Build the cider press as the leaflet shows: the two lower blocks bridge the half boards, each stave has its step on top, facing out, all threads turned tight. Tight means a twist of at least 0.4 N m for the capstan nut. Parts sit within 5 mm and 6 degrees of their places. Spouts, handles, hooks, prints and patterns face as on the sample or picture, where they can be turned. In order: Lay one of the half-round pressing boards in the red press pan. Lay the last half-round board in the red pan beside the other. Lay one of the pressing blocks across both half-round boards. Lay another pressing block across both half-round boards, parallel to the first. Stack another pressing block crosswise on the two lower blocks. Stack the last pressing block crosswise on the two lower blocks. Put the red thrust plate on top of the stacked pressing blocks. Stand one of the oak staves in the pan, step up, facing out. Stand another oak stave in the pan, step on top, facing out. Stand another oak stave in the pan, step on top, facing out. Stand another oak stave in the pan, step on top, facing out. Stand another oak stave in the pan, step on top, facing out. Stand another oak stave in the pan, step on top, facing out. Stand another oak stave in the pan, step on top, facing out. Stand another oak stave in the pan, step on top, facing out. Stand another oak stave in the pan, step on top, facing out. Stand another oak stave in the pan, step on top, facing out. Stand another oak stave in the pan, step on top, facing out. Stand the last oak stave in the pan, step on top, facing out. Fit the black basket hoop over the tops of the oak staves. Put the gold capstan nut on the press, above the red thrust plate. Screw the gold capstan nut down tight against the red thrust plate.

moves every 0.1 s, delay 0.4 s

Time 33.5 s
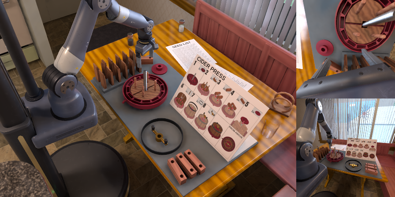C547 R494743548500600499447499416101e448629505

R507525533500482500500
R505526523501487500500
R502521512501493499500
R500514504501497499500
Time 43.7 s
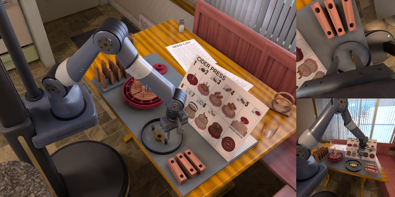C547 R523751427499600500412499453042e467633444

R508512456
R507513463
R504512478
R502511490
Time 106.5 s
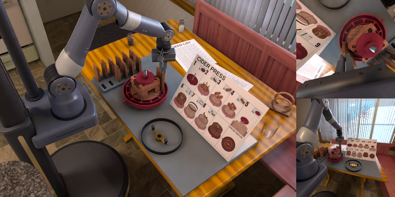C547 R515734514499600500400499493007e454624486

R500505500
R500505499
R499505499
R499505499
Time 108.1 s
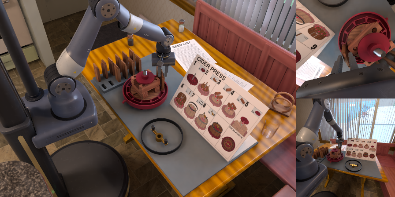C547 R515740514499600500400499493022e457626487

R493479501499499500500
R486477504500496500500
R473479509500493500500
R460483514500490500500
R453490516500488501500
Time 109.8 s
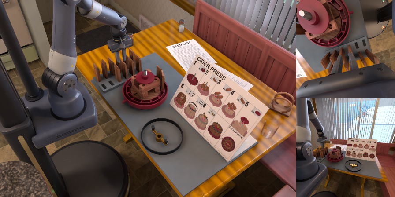C547 R460733536500600499415499447022e426613489

hold
hold
hold
hold
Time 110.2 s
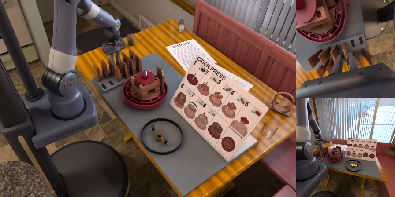C547 R454739538500600498418499443022e426614495

R500505499
R500511499
R501514500
R501514500
R500511499
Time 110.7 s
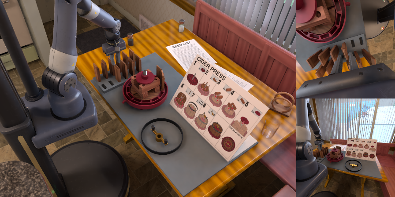C547 R454740538500600499418499443022e426615495

R500506499
R500502499
hold
hold
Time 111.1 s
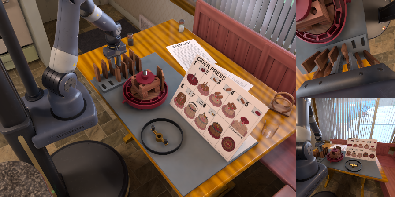C547 R454746538499600498418499443022e429617499

hold
R500500499501499500478
hold
R500499499500500500500
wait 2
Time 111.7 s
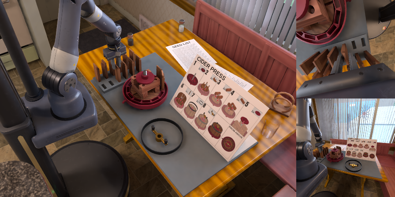C547 R454747538499600499418499443022e429618500

hold
hold
hold
R500492499
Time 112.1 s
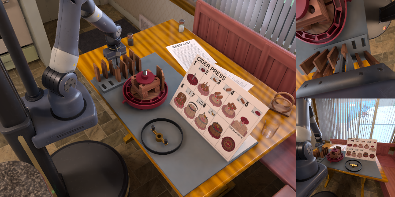C547 R454747538499600499418499443007e429618500

R500482499500501500500
R501468498501504500500
R504457496501507500500
R508451492500512500500
R513450487499516500500
R520452482499518500500
R525456479500519500500
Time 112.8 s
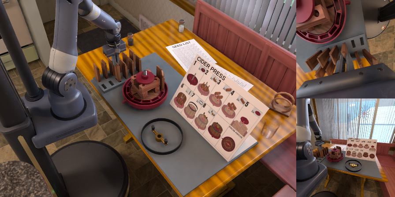C547 R454739538500600499417499445007e426614495

R530462476500519500500
R535466474500518500500
R539472473499518499500
R542478472499518499500
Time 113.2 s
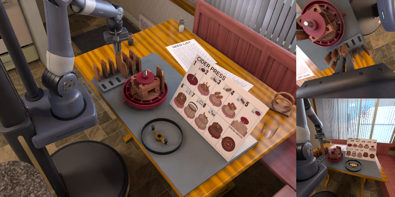C547 R460718533500600499407499464007e419609480

R544485473500518500500
R546492474500518500500
R548500475499518499500
R548509477499518499500
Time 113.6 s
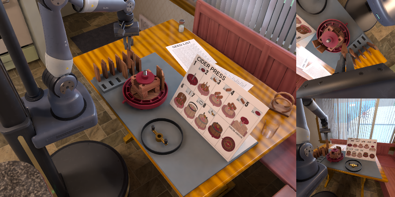C547 R474703522499600500400499492007e417608473

R544522480500518500500
R537533484500516500500
R528543489500512499500
R518549494500507499500
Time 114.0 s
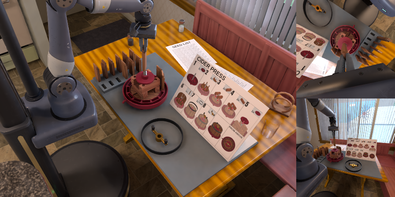C547 R494699511499600499402499520007e426609474

R508548497
R501542499
R499530500
R499518500
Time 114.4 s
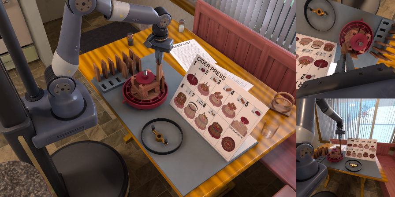C547 R511712504499600500409499542007e441615477

R499507500
hold
R499499500
hold
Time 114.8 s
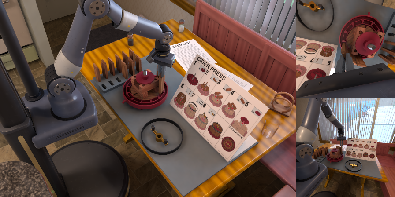C547 R513730503499600499410499544007e451620480

R499500499
R499502499
R500504500
R500505500
R499505500
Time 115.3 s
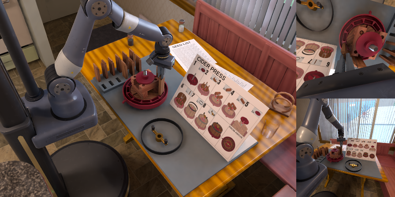C547 R513732503499600500410500544007e452621481

R499505499
R499505499
R499505499
R500505500
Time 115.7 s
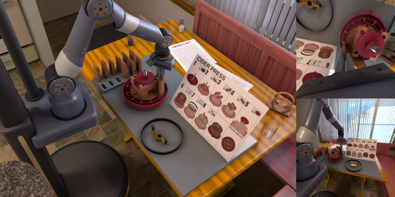C547 R513735503499600500410500544007e453622481

R500505500
R499505499
R499505499
R500504499
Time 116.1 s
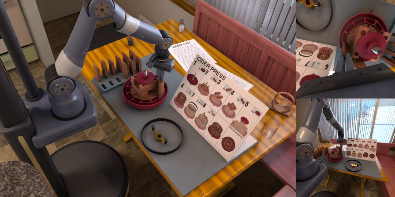C547 R512737503499600500410500544007e454622481

R500502500
hold
hold
hold
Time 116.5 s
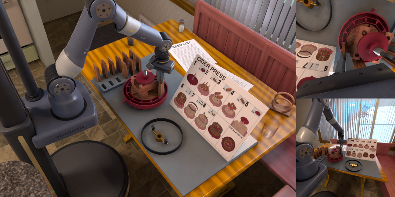C547 R512739503499600500410499544007e455623482

R499500499500500500515
hold
hold
hold
hold
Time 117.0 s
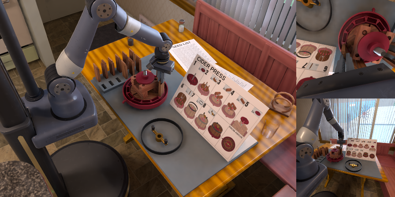C547 R513740504499600500410500544007e455624482

hold
hold
hold
hold
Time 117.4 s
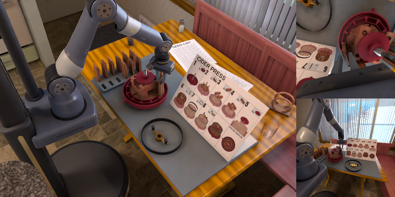C547 R512740503499600499410500544022e455624482

R500492499
R499485500500499499500
R495480504500495499500
R488477509500491500500
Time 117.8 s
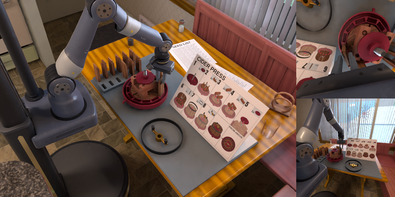C547 R512740503499600499410500544022e455624482

R477477517500485500500
R467481525500480500500
R461486530500477500500
R460491532500476501500
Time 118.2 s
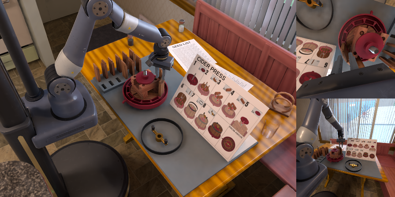C547 R511733505500600499408500539022e452621481

R460497533500476501500
R460501533501477501500
R459504532501477500500
R461507532500477500500
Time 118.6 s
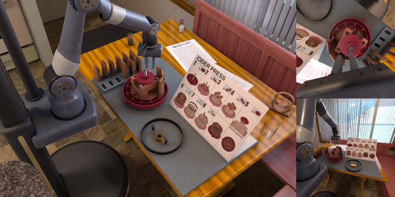C547 R497726516500600499400500510022e441616483

R461511532500476501500
R464515531501477501500
R470519525501482500500
R478522518500488500500
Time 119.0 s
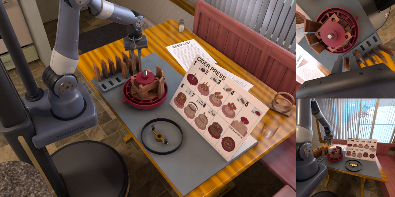C547 R480727531500600499403500474022e433614487

R488519510500494501500
R496513503501498501500
R499506500
hold
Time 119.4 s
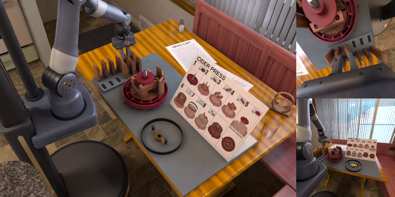C547 R466734543500600499416500446022e430615495

hold
hold
R500505498
R500511498
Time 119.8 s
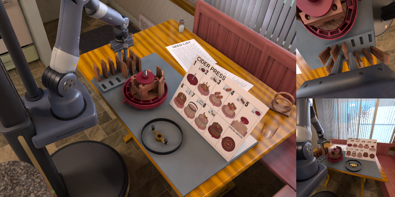C547 R463739545500600500418499443022e431618499

R501515499
R501514499
R500510499
R500506499
R499503499
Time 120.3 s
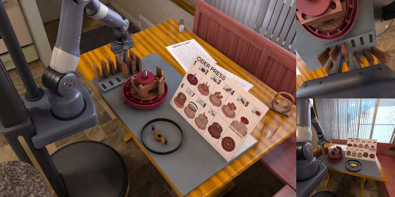C547 R463743545500600500418499443022e432619501

hold
hold
hold
R500499499500499500478
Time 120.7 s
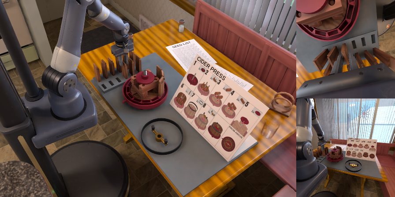C547 R464747545499600500418499443022e434621503

hold
hold
hold
hold
hold
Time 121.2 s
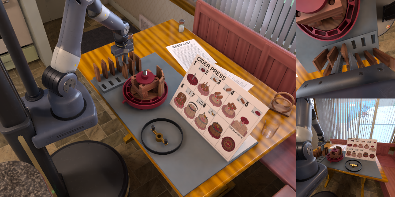C547 R463747545499600500418499443016e434621504

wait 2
R500493499
R501484499
R501472497500501499500
R500462494500503499500
R501458488500509500500
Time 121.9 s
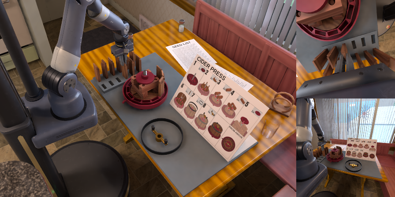C547 R463747545499600499418499443007e434621504

R503458480499515501500
R506460472499520500500
R508463466500524500500
R512467462500526500500
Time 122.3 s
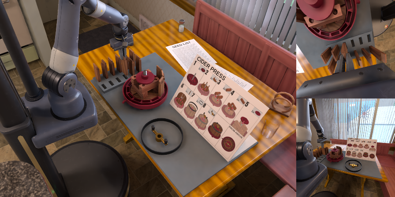C547 R464733543501600500416500446007e429616497

R516471460500526500500
R520476458499526500500
R525481459499526500500
R531486461500526500500
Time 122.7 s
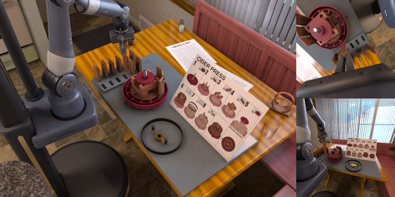C547 R467717531500600500403500475007e422610482

R535490464500525500500
R538496468499525500500
R541502472499525499500
R541514477499525499500
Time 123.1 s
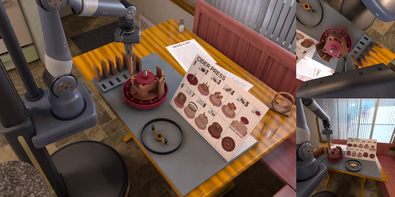C547 R476707513499600500401499515007e416607471

R539525481499525500500
R533536487500525500500
R524542491500524499500
R513542495500519499500
